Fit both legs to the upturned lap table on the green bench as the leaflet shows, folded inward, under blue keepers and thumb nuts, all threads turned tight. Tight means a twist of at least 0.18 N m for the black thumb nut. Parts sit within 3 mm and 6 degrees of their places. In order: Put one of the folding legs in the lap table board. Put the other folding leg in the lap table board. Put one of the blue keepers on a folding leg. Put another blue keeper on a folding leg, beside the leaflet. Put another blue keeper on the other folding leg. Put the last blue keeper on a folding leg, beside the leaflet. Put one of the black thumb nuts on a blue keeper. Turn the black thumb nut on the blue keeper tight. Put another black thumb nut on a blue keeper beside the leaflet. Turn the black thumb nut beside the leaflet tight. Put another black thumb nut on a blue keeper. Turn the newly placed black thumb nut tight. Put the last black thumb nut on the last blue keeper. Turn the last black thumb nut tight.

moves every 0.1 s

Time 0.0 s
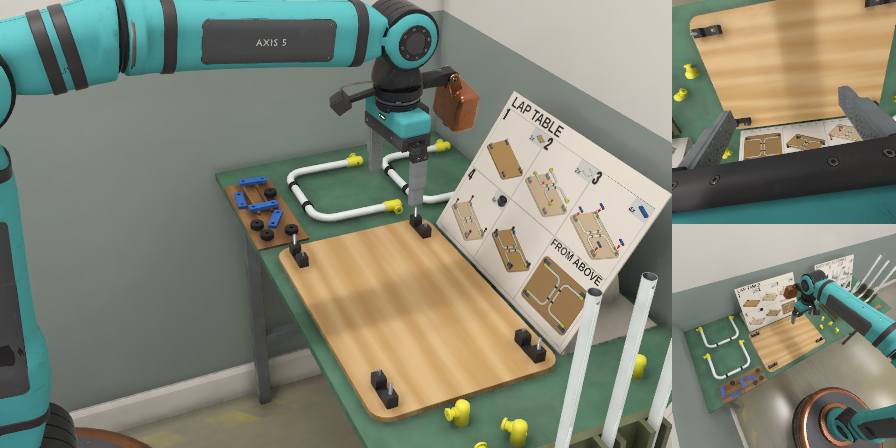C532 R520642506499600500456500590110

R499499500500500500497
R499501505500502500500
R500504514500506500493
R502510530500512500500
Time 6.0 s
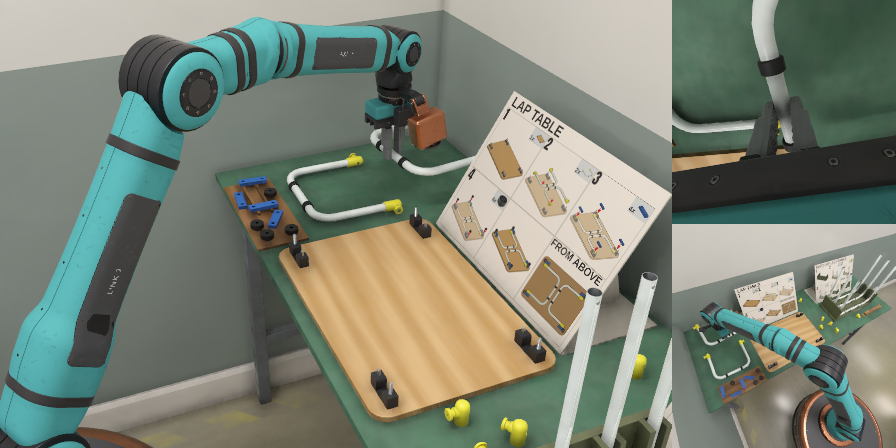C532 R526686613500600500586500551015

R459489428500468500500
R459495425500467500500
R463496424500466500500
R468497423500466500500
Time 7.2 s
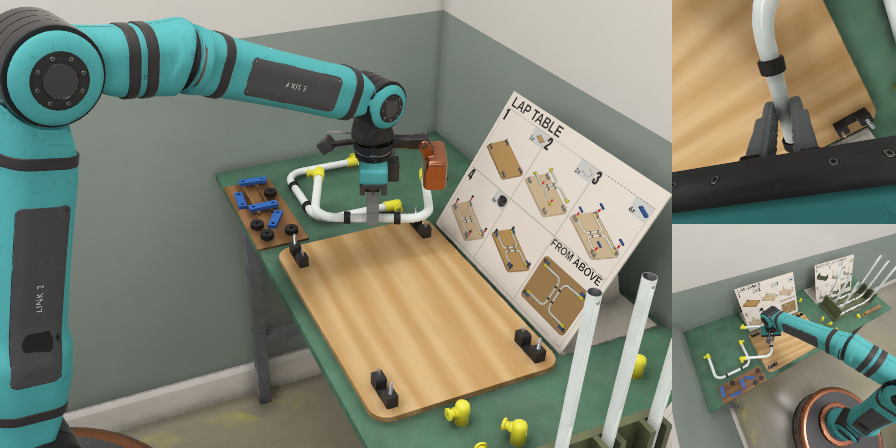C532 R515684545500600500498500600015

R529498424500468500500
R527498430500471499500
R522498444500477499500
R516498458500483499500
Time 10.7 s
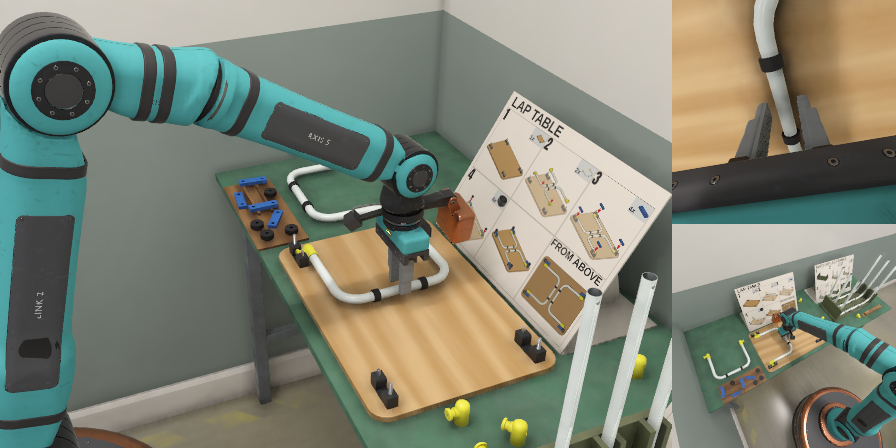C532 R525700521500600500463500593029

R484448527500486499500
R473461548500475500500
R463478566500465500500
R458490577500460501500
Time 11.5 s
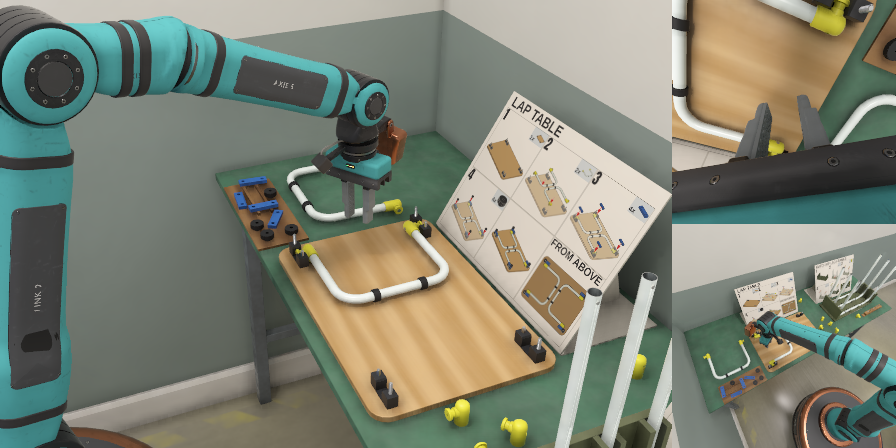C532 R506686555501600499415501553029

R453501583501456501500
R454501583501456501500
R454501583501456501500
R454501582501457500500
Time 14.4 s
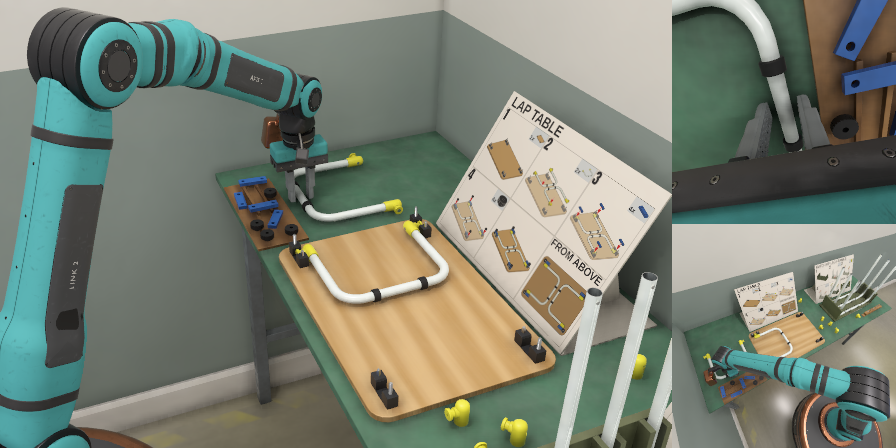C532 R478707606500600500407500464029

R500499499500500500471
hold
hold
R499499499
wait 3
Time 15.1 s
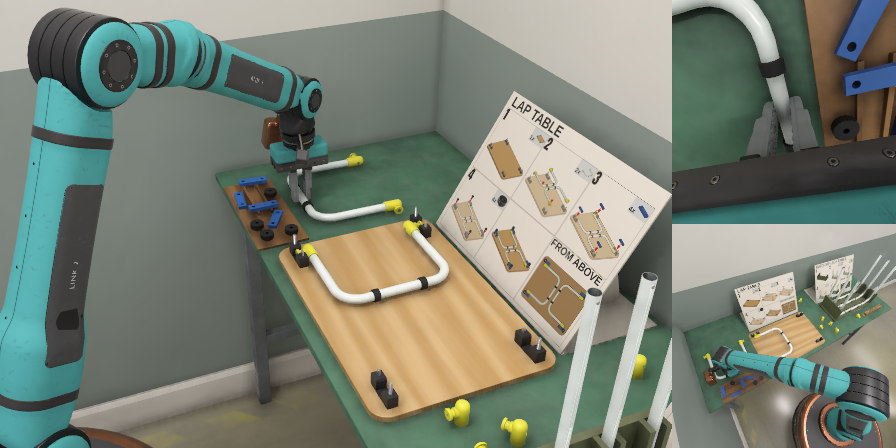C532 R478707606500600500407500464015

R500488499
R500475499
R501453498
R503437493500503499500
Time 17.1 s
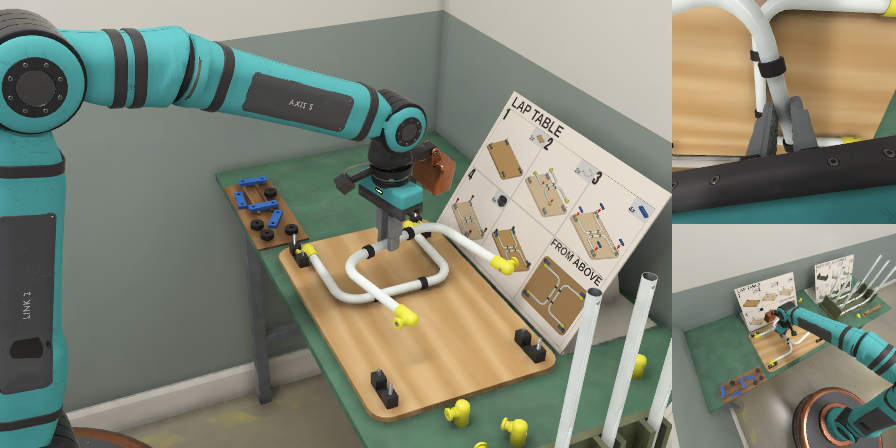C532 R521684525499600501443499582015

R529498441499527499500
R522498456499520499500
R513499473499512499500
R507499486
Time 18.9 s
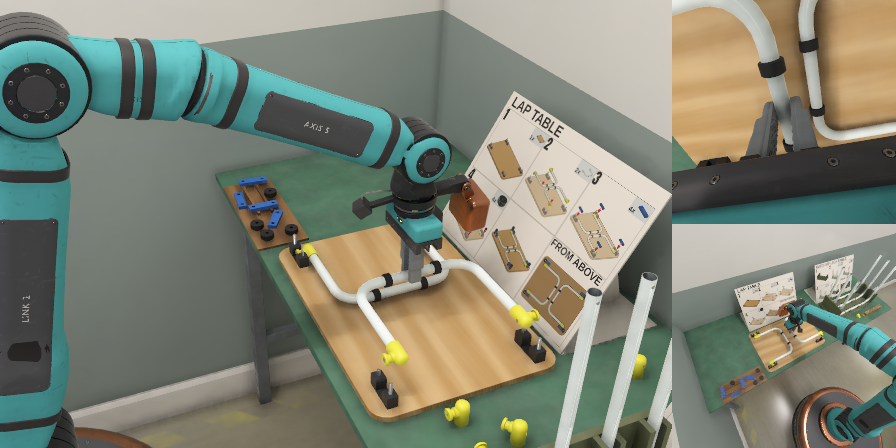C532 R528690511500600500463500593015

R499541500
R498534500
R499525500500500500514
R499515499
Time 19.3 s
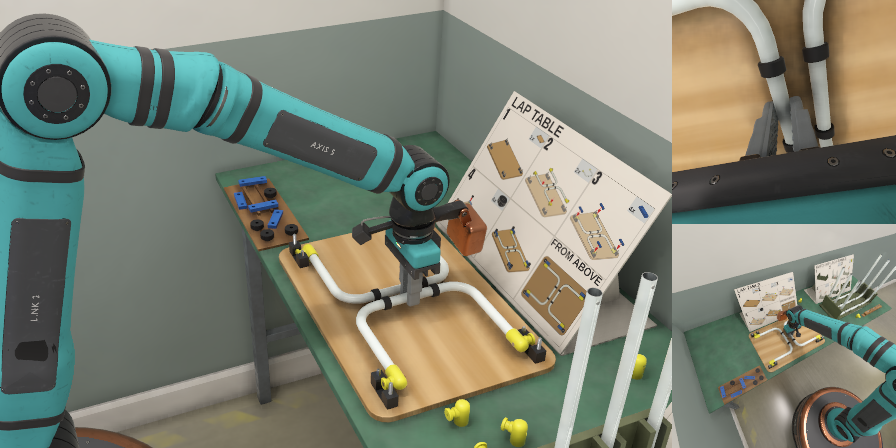C532 R528702511500600500463500593016

hold
hold
R499500500
hold
hold
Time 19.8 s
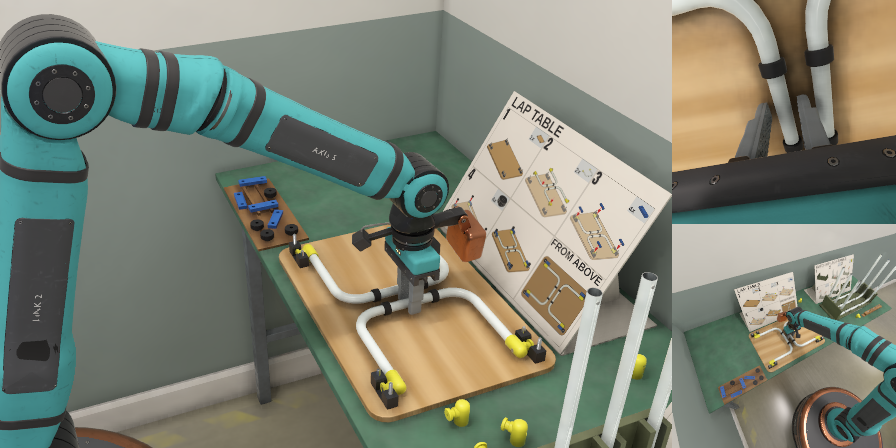C532 R528704511500600500463500593029

R499490500
R499478500
R498458502
R493444507500497500500
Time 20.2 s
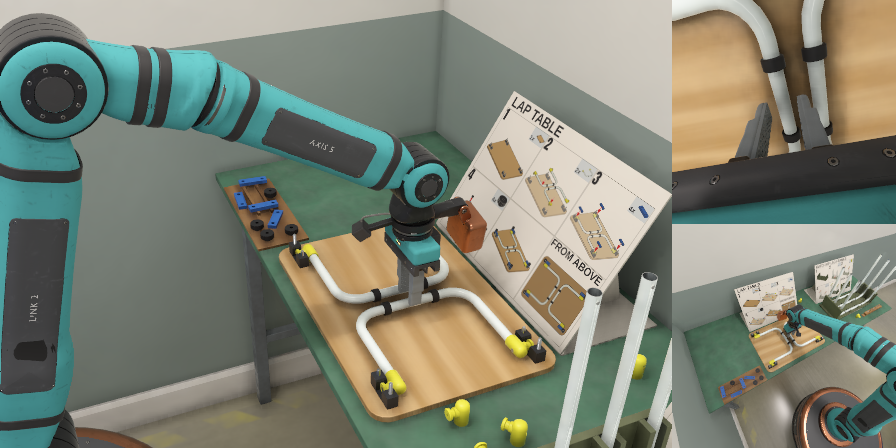C532 R528698511500600500463500593029

R479448524500491500500
R463461543500483500500
R449479559500477500500
R442491567500473500500
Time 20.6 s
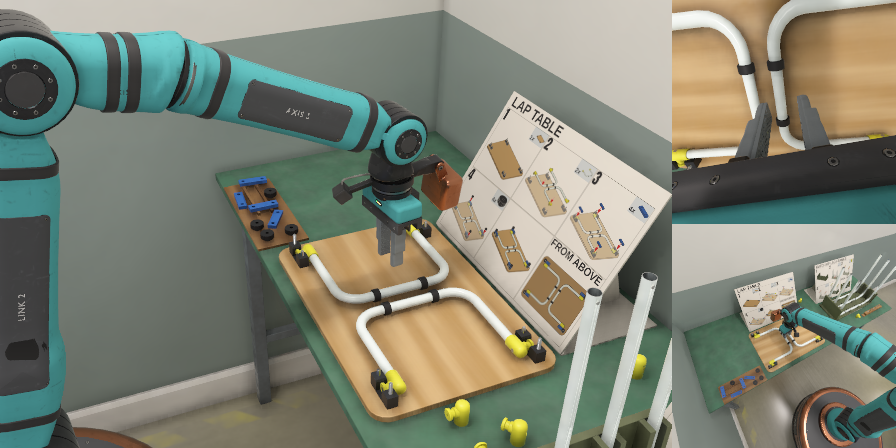C532 R518686523500600500448500586029

R438497570500472500500
R437500572500471500500
R437500573500471501500
R437500573501471501500
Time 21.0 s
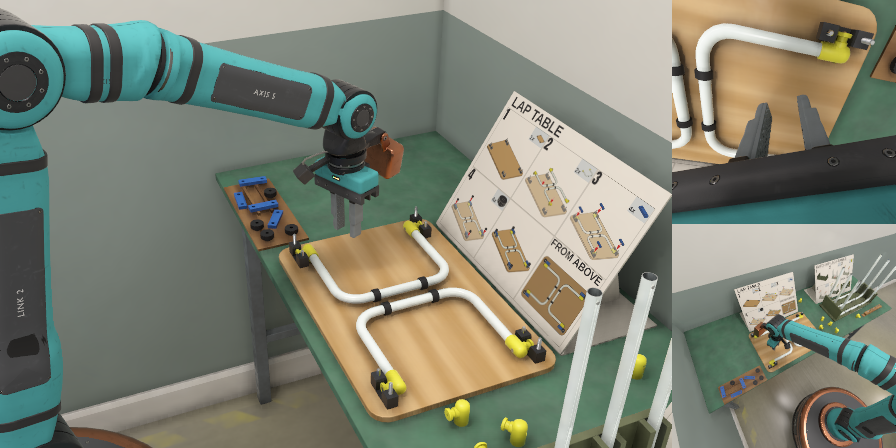C532 R500686544501600499426501567029

R437501573501471501500
R437501572501471501500
R437501572501471501500
R438502571501471501500
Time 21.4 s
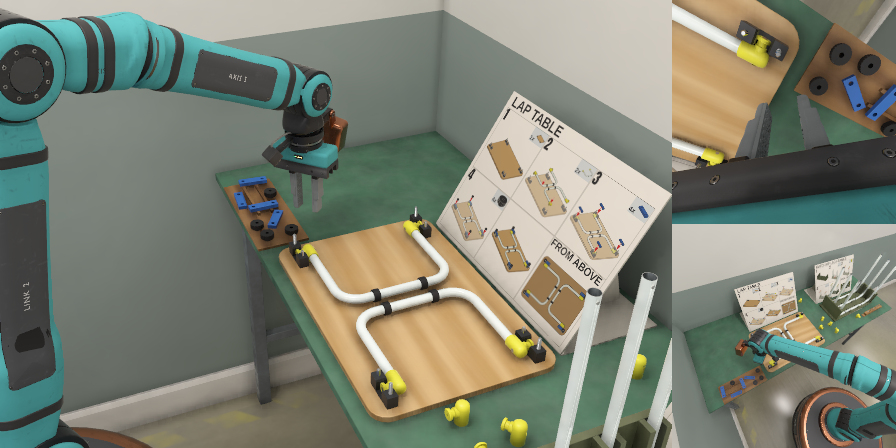C532 R484686563500600499411501545029

R443510566501473500500
R450519557501477500500
R465526540501484500500
R479527524
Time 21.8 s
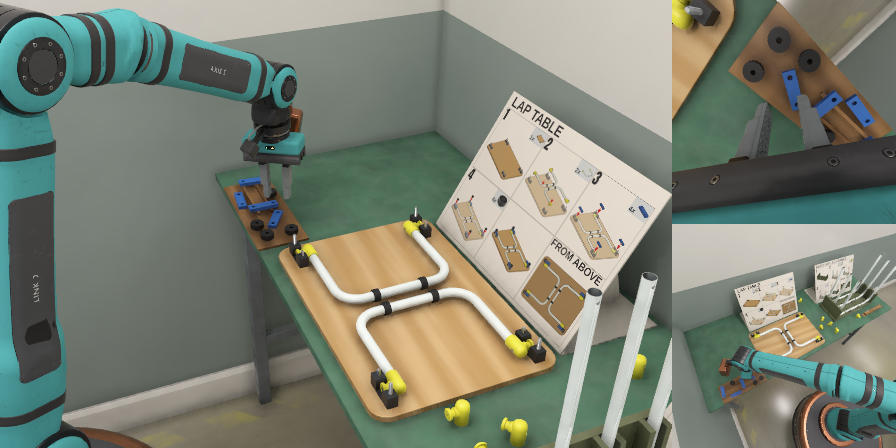C532 R468691581501600500402501521029

R490521510
R496512503500498501500
R498505500
hold
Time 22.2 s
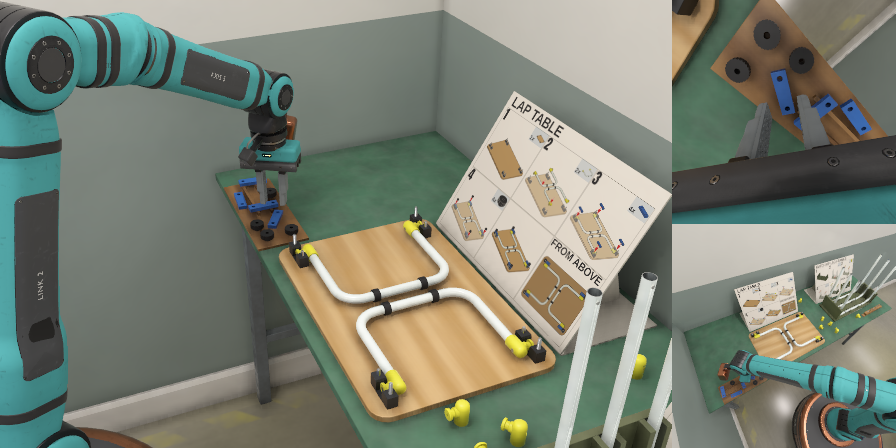C532 R466696584500600500402500518029

hold
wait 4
R500498498
hold
hold
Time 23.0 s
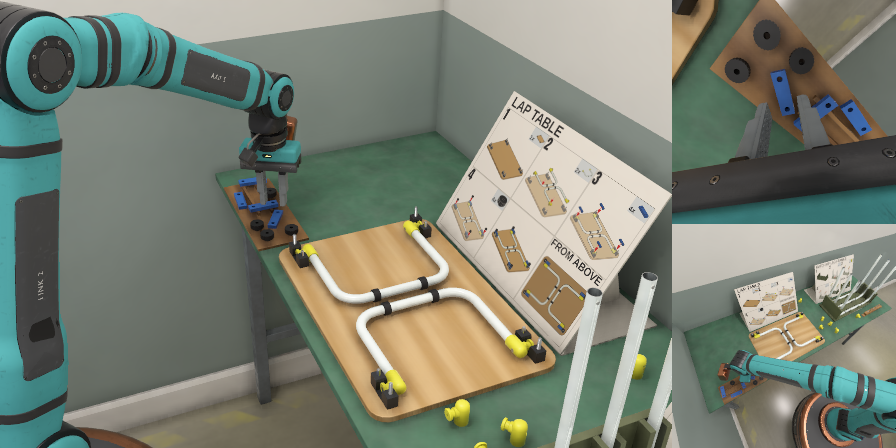C532 R466696584500600500402500518029

R501504499
R501511500
R501519500
R501523500
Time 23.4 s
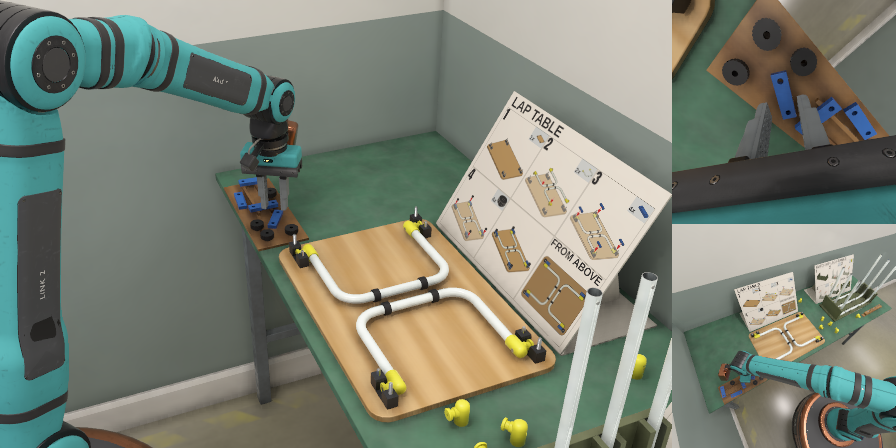C532 R466700584500600500402500518029

R500523499
R500519499
R500512499
hold
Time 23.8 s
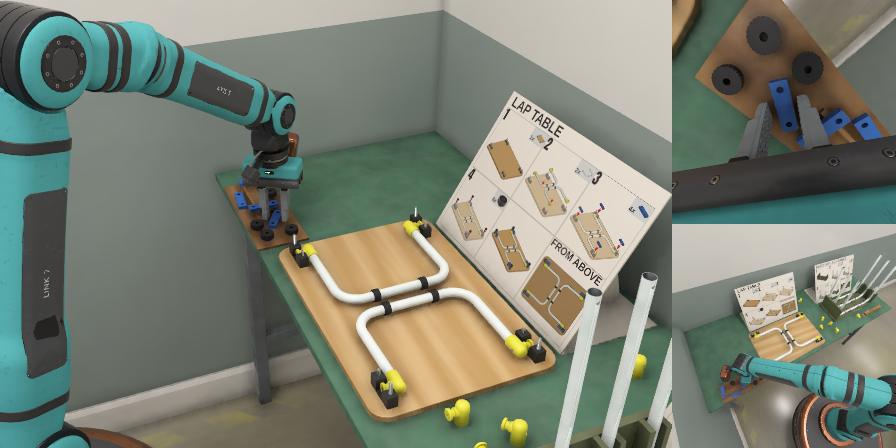C532 R466706584500600499402500518029

R500502499
R499500499501500500471
hold
hold
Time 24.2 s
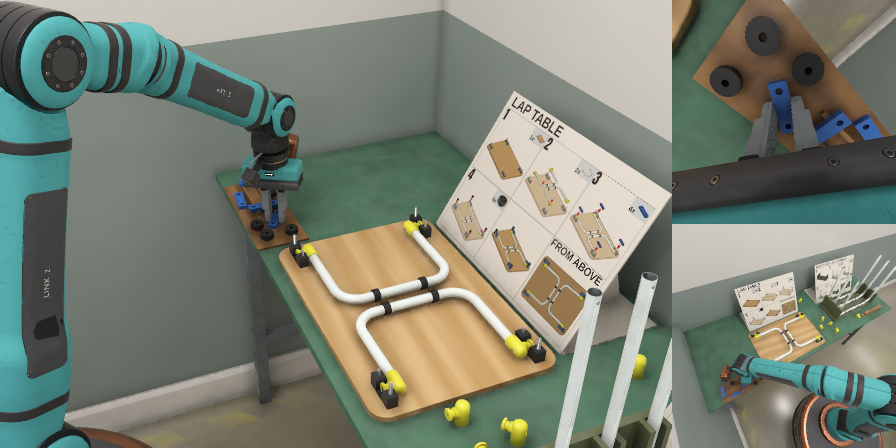C532 R466706584500600500402500518017

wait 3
R500490499
R500480499
R500463499
R501450497500499500500
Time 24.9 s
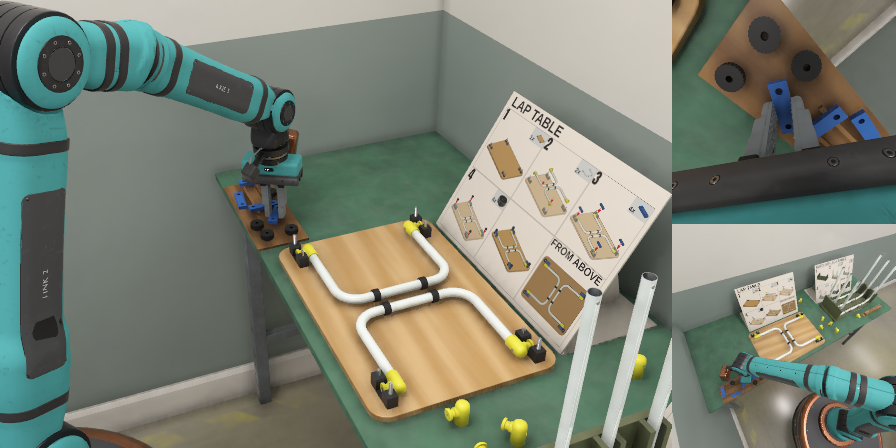C532 R466702584500600500402500518017

R508445483500492500500
R516448466500484500500
R525463447500474500500
R531477435500468500500
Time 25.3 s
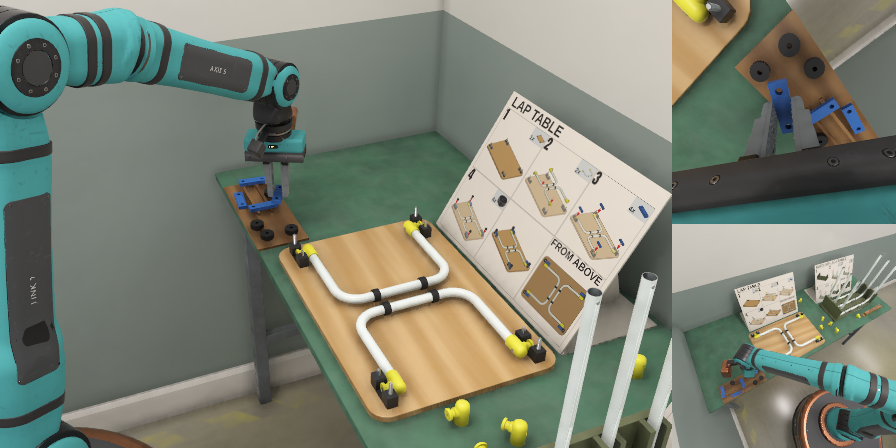C532 R470687577500600501400500505017

R532489431499466500500
R531496435499468499500
R525497447499474499500
R518499460499481499500
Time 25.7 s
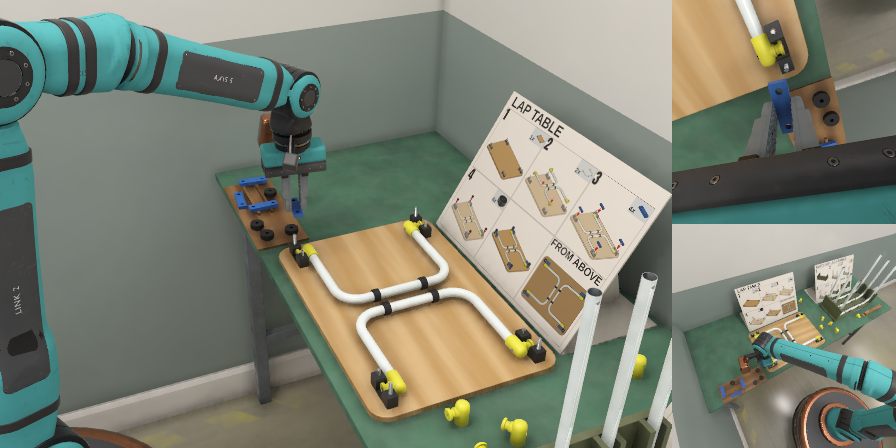C532 R479685558500600501404500472017

R511499475
R506500486499494500500
R502499494
hold
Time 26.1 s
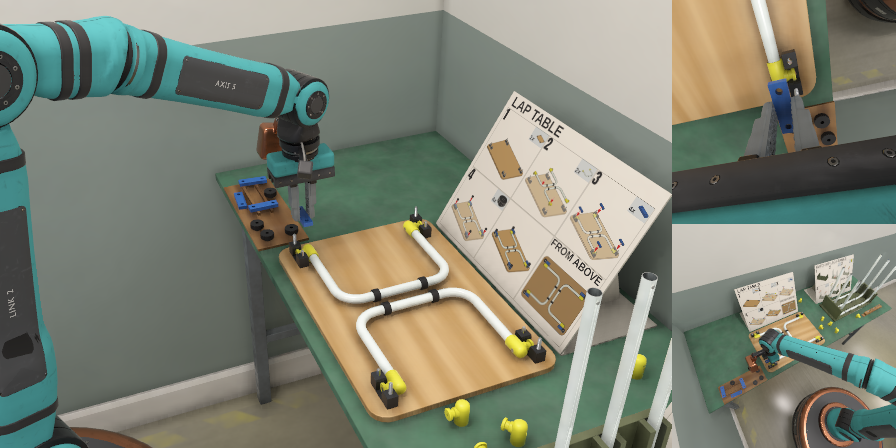C532 R482685552500600500407500463017

hold
hold
R497505495
R495512491
R492520488
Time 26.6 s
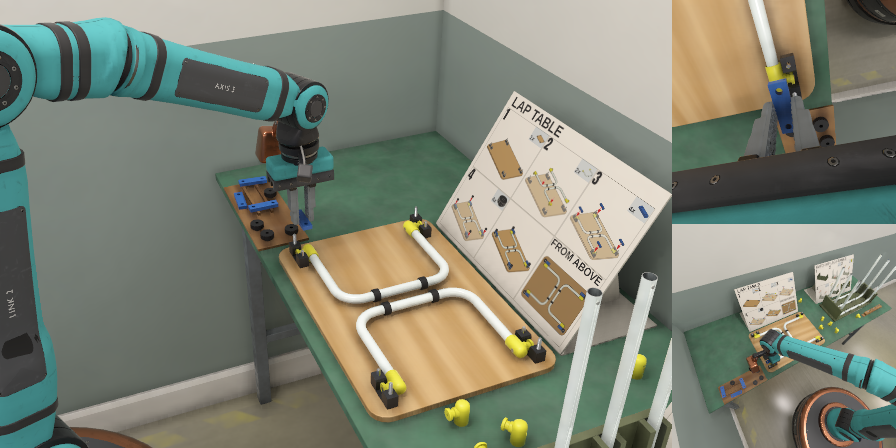C532 R482687551500600500407500463017

R492524487
R493523490
R496519494
R498512496
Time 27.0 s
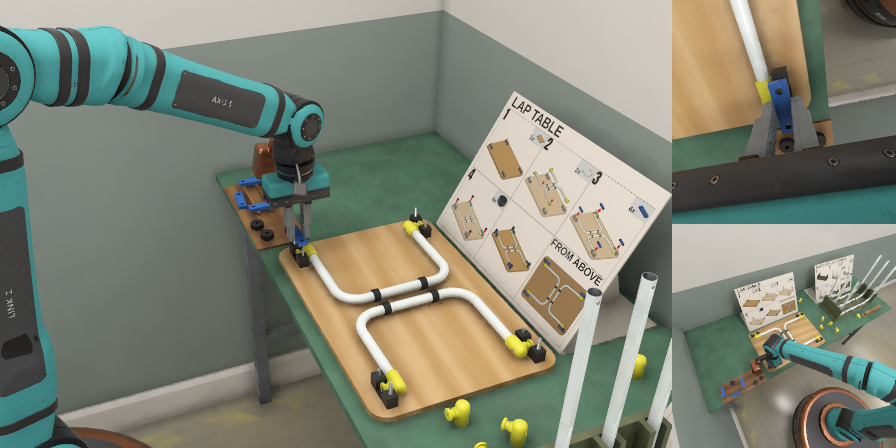C532 R480694548500600500407500463017

hold
hold
R499500499
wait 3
R500503499
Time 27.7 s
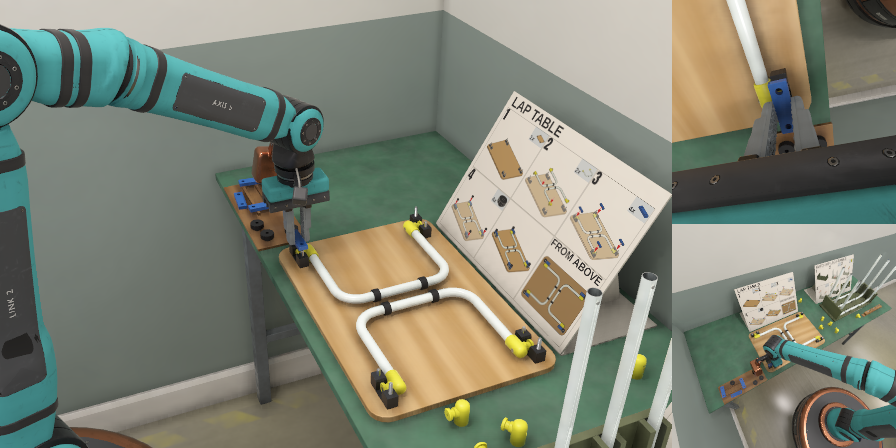C532 R480695548500600500407500463017

R500507499
R500511499
R500512499500500500510
R500509499500500500509
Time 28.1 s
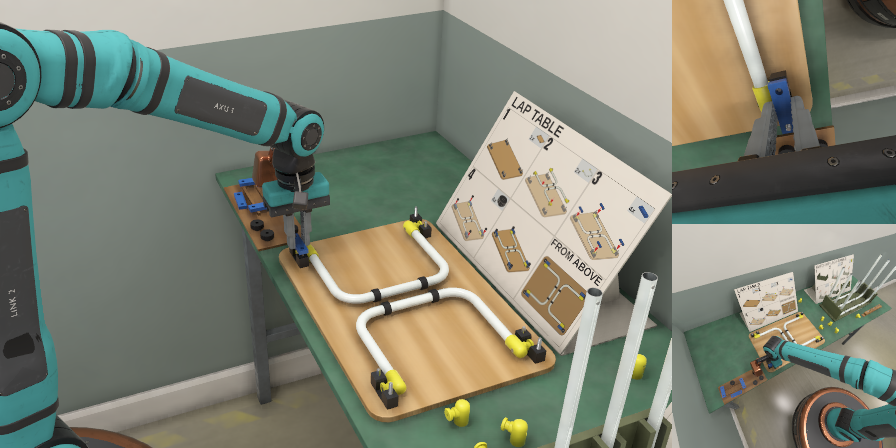C532 R480698548500600500407500463020

hold
hold
R499498499
R499489500
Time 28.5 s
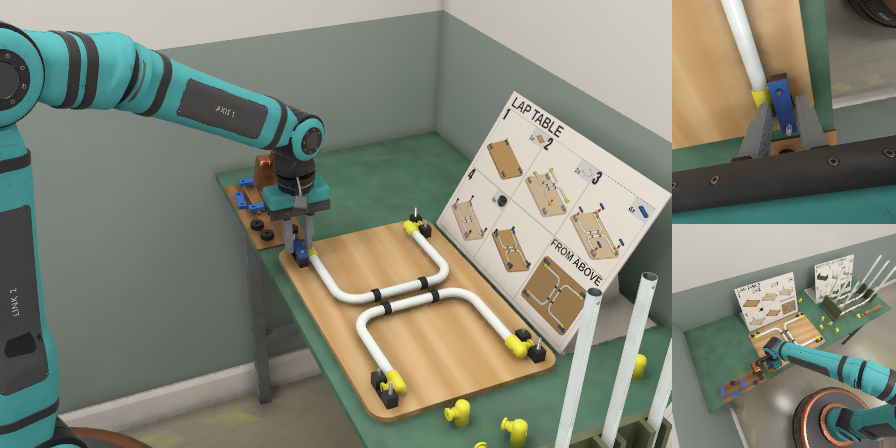C532 R480699548500600500407500463026

R498477501501502500500
R495463510501511500500
R490456522501522500500
R482464538500538500500
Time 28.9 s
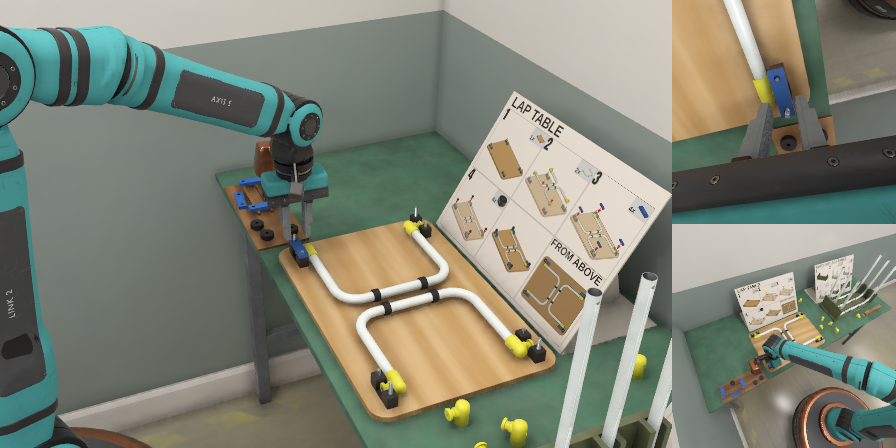C532 R479691550500600500405500470026

R476477552500551500500
R472491561500560500500
R470497565500565500500
R469500567501566500500
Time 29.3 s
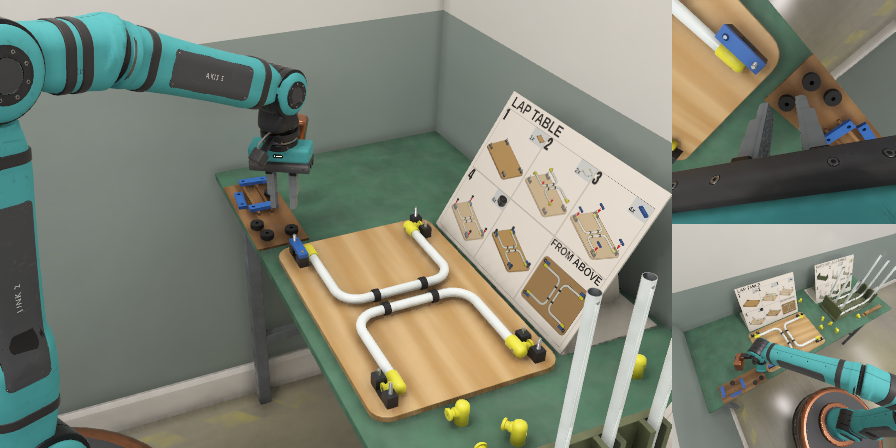C532 R472686567500600499403500525026

R469500567501567500500
R470507564501564500500
R472515560501560500500
R478524547501547500500
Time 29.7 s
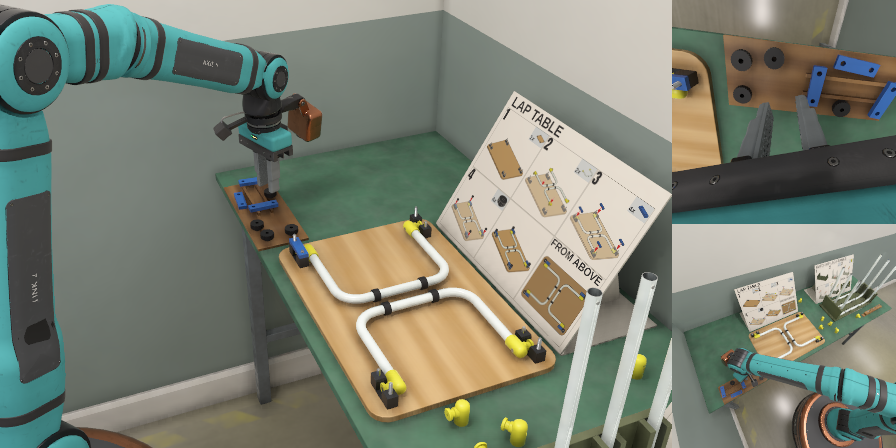C532 R463688586500600499439500579026

R485528530501531500500
R492523515
R497515505
R499506501
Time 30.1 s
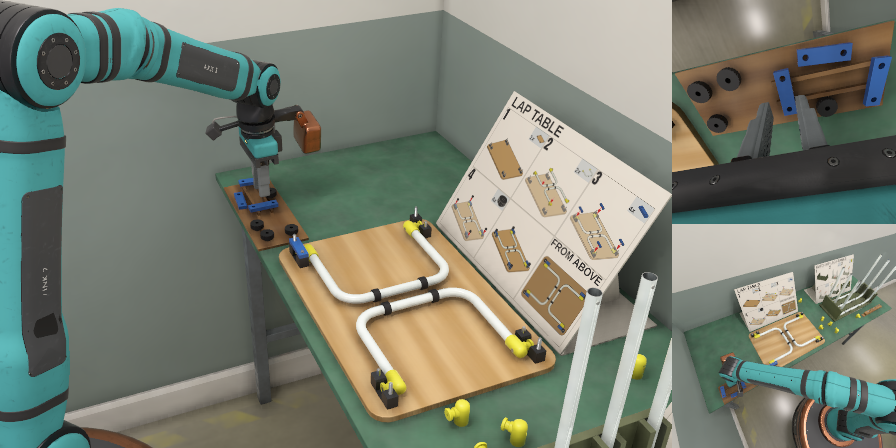C532 R459695594500600500462500593026

hold
hold
hold
R500508500
R500516500
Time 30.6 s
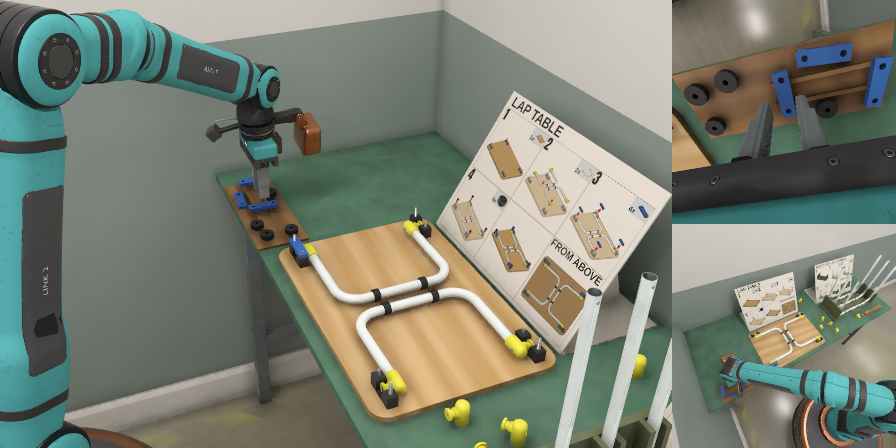C532 R459696594500600500463500593026

R501523500
R500524500
R500517499
hold
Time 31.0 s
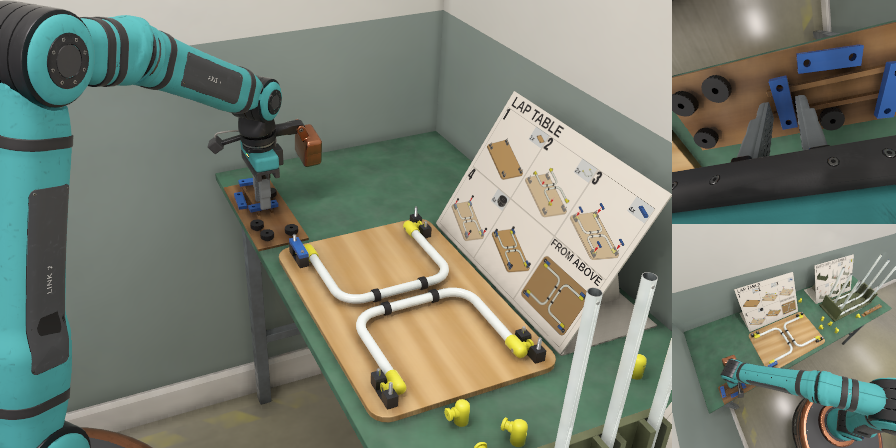C532 R459703594500600500463500593026

hold
R500500499500500500474
hold
hold
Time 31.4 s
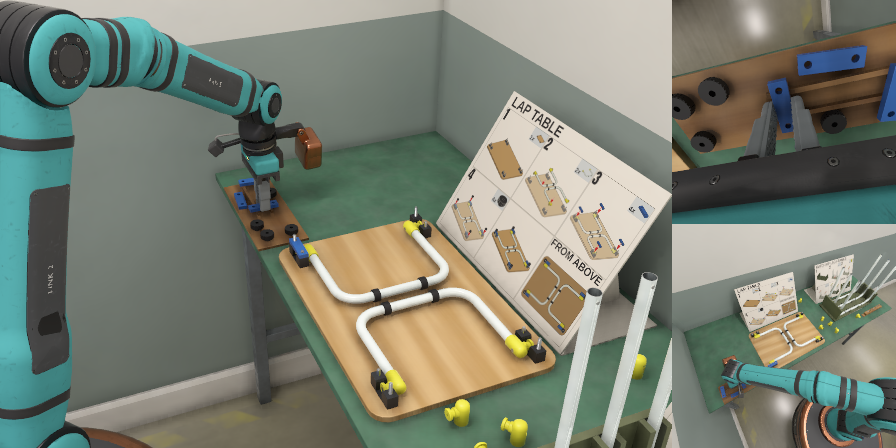C532 R459704594500600500463500593017

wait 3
R499490499
R500479499
R501461499500501500500
R505447497500504500500
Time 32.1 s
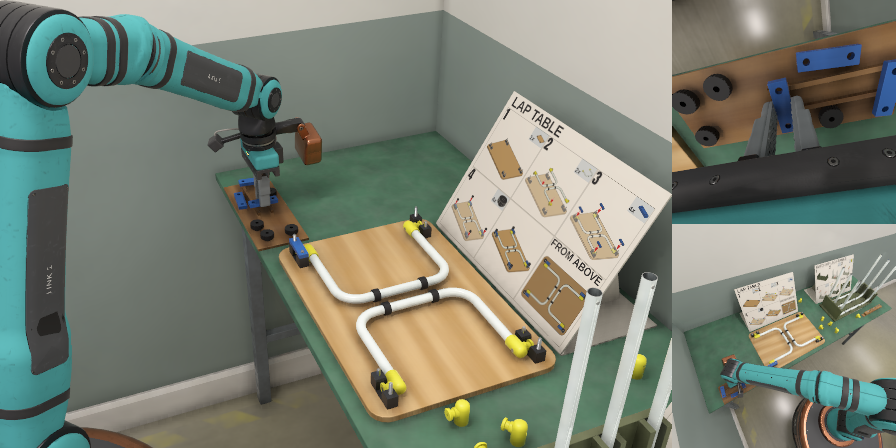C532 R459702594500600500463500593017

R523447490500515500500
R545456483500527500500
R565472475500538500500
R577485472500545500500
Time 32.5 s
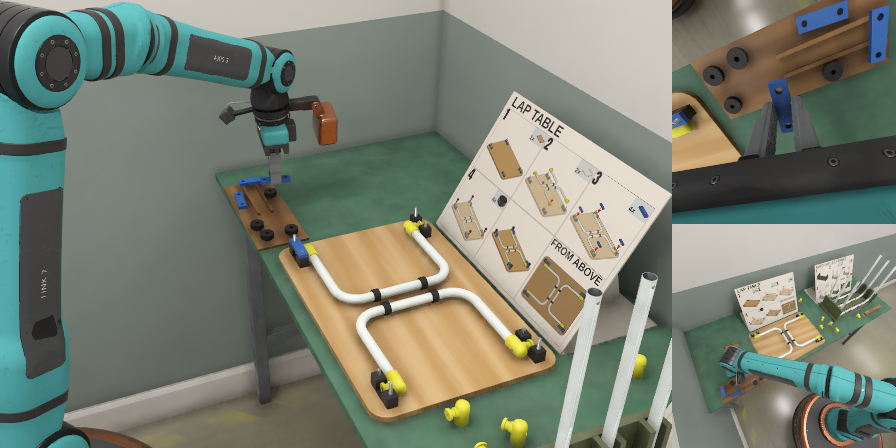C532 R469687591500600500483500598017

R582493469500548500500
R584496469500550499500
R585498468500550499500
R585498468499551499500
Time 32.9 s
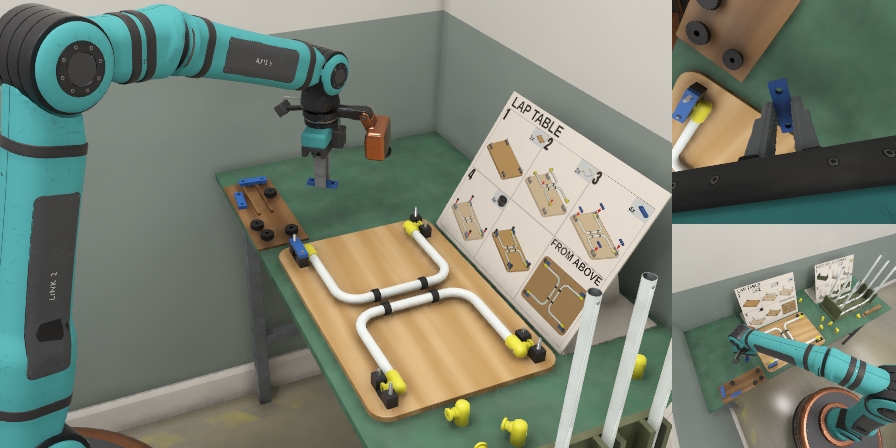C532 R494685582499600501532500595017

R585498468499551499500
R585499468499550499500
R580499470500547499500
R573499472500543499500
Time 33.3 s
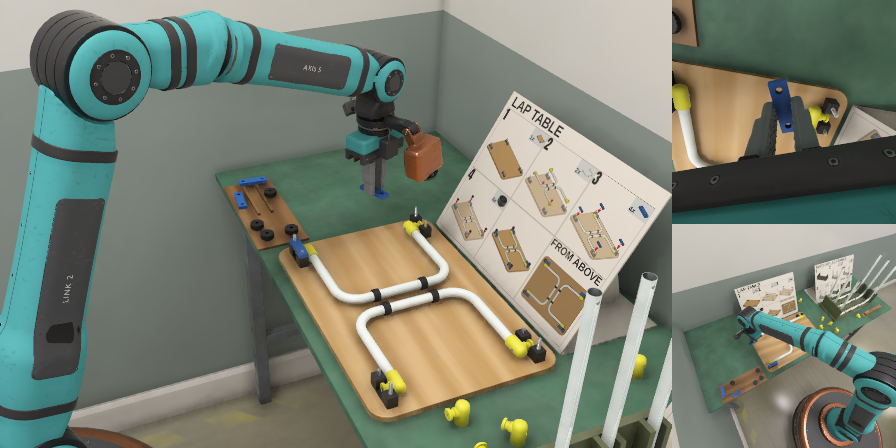C532 R519685574500600500575500567017

R559499477500535500500
R544499483500526500500
R527499489500516500500
hold
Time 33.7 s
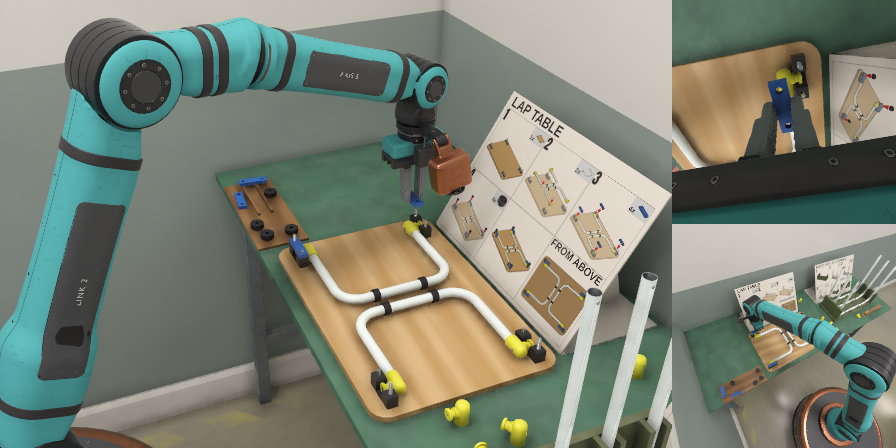C532 R534685568499600500592500540017

hold
hold
hold
R503505504
R505511508
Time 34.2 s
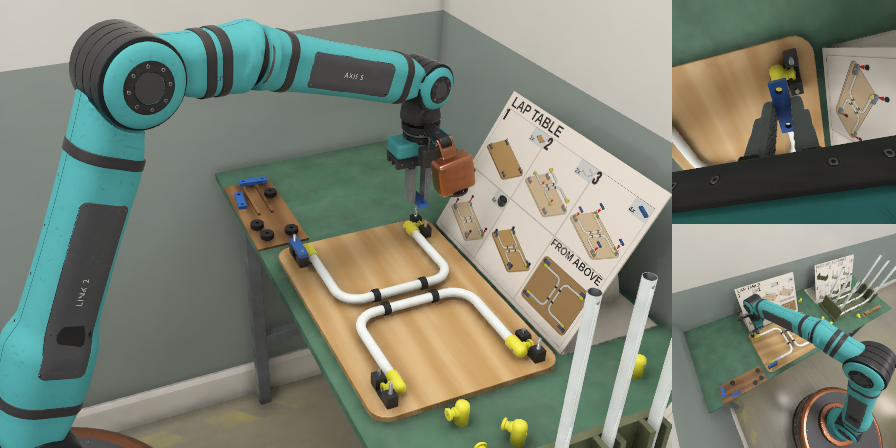C532 R536685567500600500593500537017

R508519512
R508524513
R506523510
R503519505
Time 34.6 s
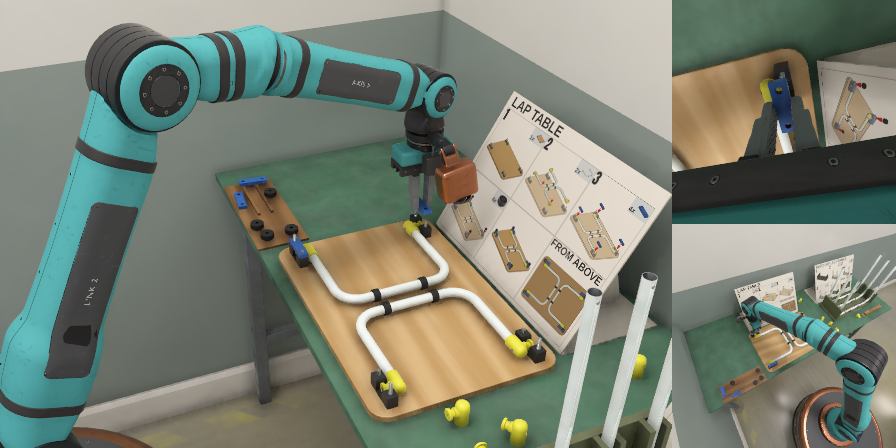C532 R538691571499600500593501537017

R501512502
hold
hold
hold
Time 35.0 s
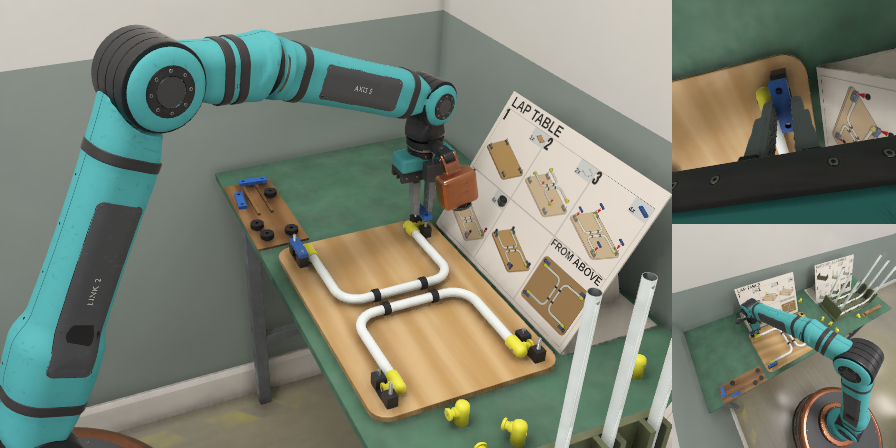C532 R538695572500600500593500537017

hold
R500503499
R500507499
R500511499
R499512498500500500510
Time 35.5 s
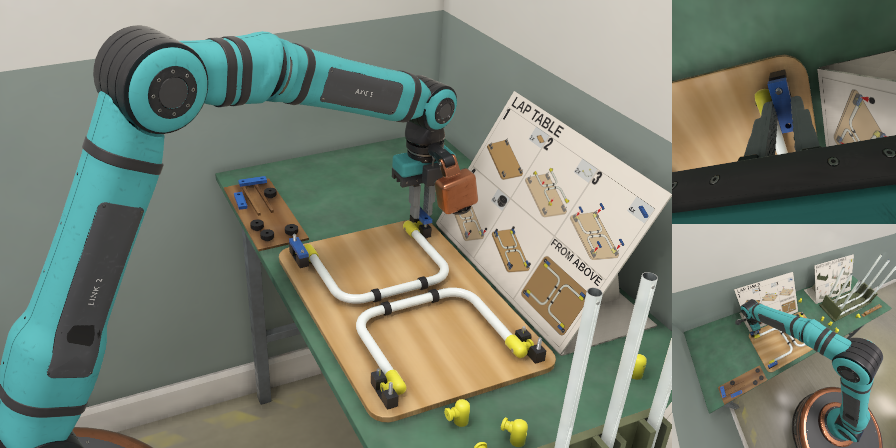C532 R538697572500600500593500537017

R499509498500500499509
hold
hold
R500497499
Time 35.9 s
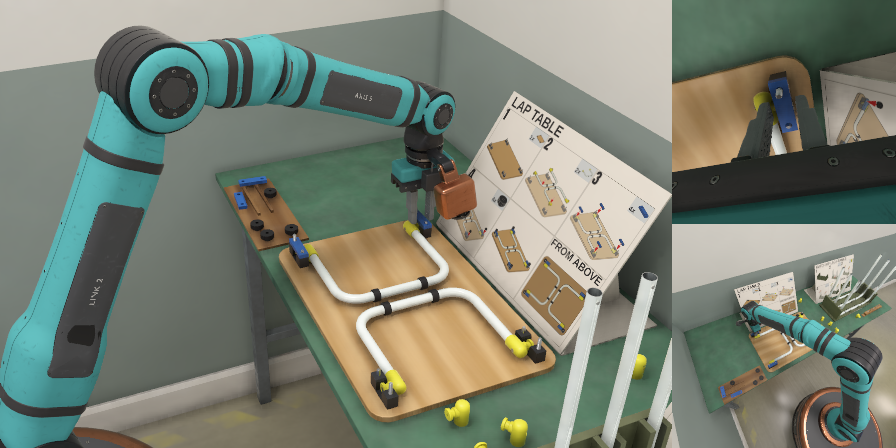C532 R538699572500600500593500537026

R500489499
R498478500
R490464505500496500500
R478455512500490500500
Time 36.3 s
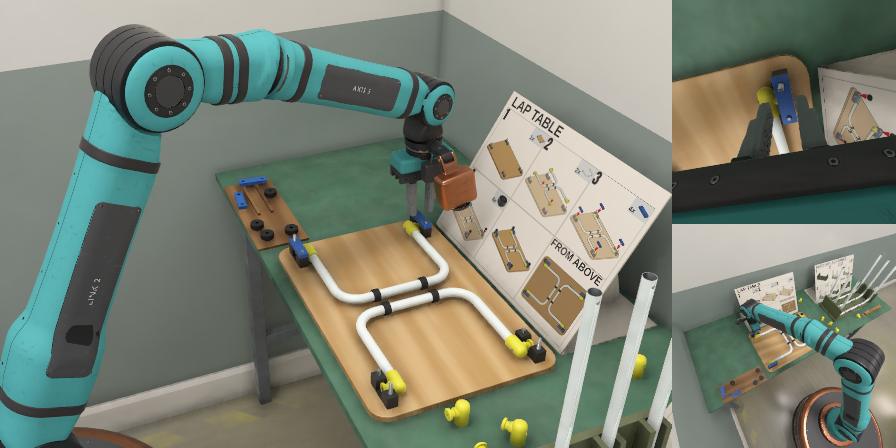C532 R537693572500600500592500539026

R458462523500480500500
R440476532500471500500
R426489540500465500500
R420497543500462500500
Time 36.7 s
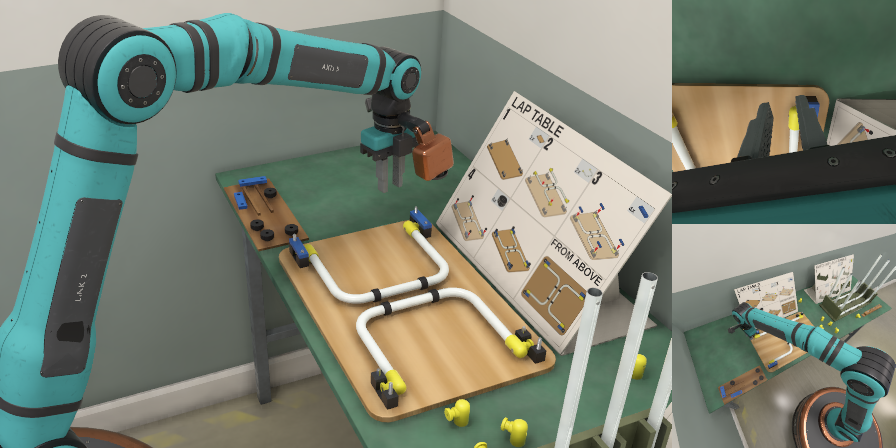C532 R521686582501600500578500563026

R418499544500460501500
R417500544500460501500
R417500545500460501500
R416500545500460501500
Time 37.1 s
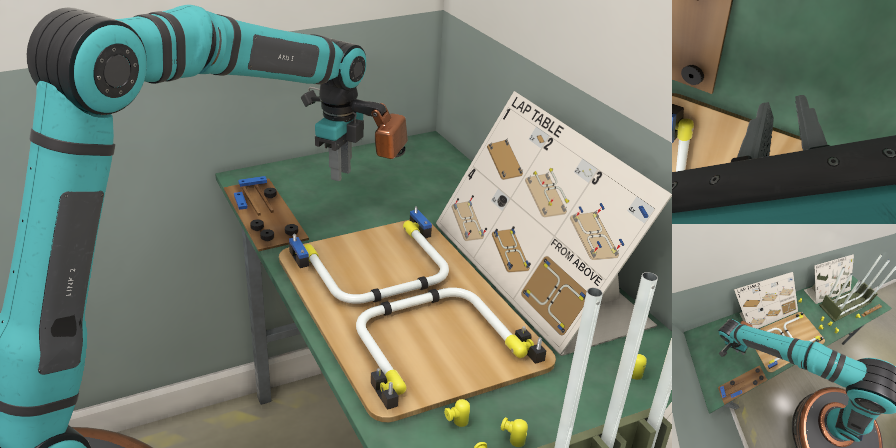C532 R496686595500600499547500588026

R416500545501460500500
R416500545501460500503
R416500545501460500500
R418502545500461501500
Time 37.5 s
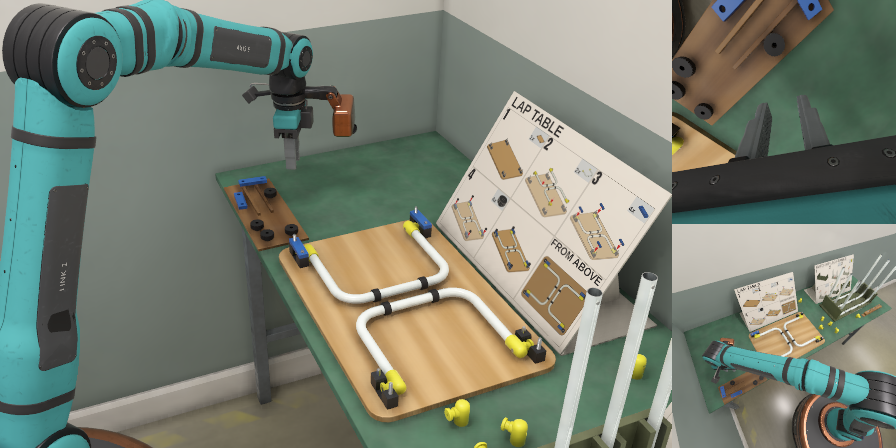C532 R472686609501600500507500600029

R425510541500464501500
R435519535500469501500
R454526524501478501500
R472527514501487501500
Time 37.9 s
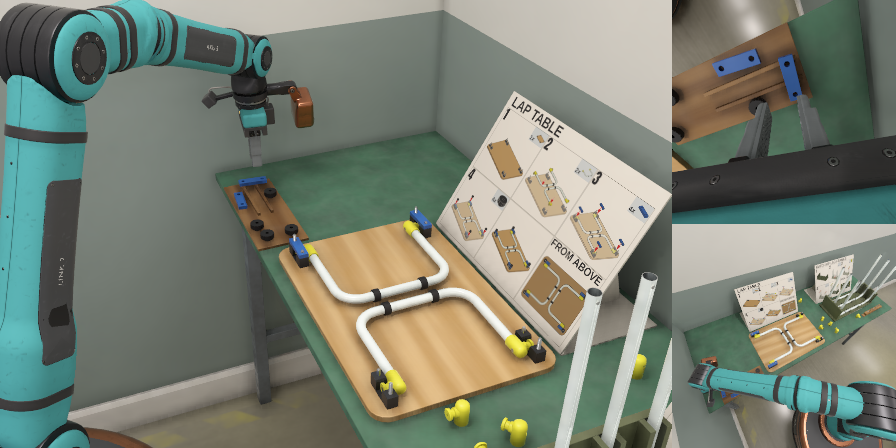C532 R454691618501600499478501598029

R487520506
hold
hold
hold
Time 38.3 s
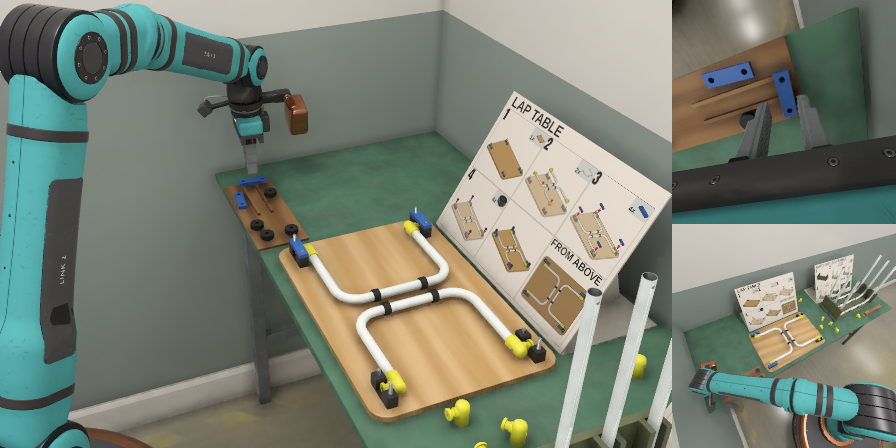C532 R451696620500600500473500596029

R499499500500500500500
hold
R500500500
R500508500
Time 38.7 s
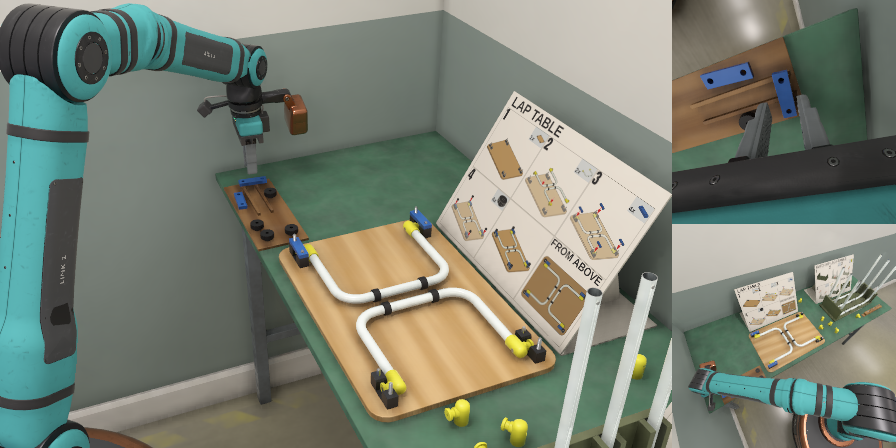C532 R451696620500600500473500596029

R501516500
R501522500
R500523500
R500517500
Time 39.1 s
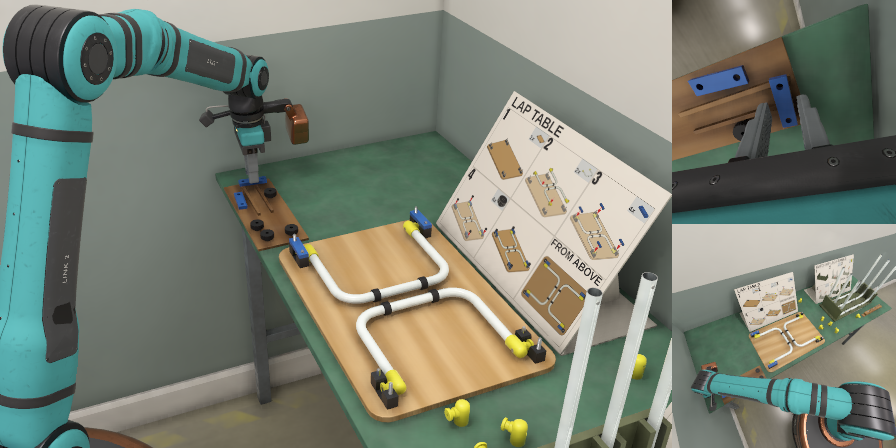C532 R451703620500600500473500596029

hold
hold
R499500499500500500471
hold
